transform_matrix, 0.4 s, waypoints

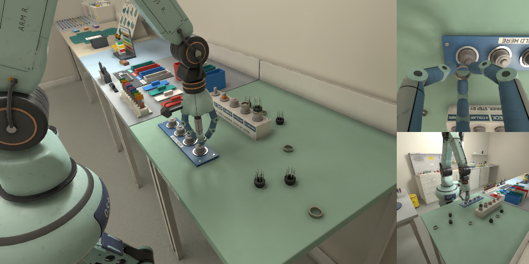R 361 75 66, 1 0 -100, 22 98 0, 23, tips 0 -20 146, 17 10 146, -17 9 146. Base. Camera 259 -559 497, 13 83 -54, 97 -22 -11
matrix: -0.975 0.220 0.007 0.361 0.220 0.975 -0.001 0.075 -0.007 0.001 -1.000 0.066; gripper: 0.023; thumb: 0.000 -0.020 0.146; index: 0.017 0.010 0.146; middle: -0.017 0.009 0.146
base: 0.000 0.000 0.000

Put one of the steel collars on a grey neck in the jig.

matrix: -0.975 0.220 0.002 0.353 0.220 0.975 0.003 0.081 -0.002 0.003 -1.000 0.067; gripper: 0.008; thumb: 0.000 -0.014 0.144; index: 0.009 0.005 0.143; middle: -0.010 0.006 0.143
